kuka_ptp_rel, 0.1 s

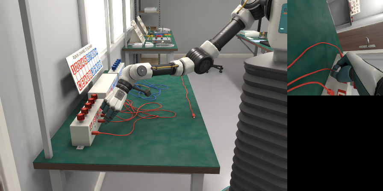R joints 36 24 57 40 -49 -77, 638 -446 42, 39 -40 -83, 71 70 0, 0, tips 18 41 125, 18 51 126, 6 44 64, -10 42 57, -22 41 52. Torso joints 387. Base. Camera 1159 374 507, -62 -70 -35, -75 67 -1

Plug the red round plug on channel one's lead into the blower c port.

PTP_REL {A1 -0.12, A2 0.00, A3 0.24, A4 -0.09, A5 -0.07, A6 0.15}
GRIP(3.0)
SET_thumb({thumb_x 0.2, thumb_y -4.1, thumb_z 0.5})
SET_index({index_x -0.2, index_y 4.3, index_z 0.5})
SET_middle({middle_x 0.0, middle_y 1.2, middle_z 1.2})
SET_ring({ring_x 0.0, ring_y -0.5, ring_z 2.2})
SET_little({little_x -0.5, little_y 0.0, little_z 1.1})
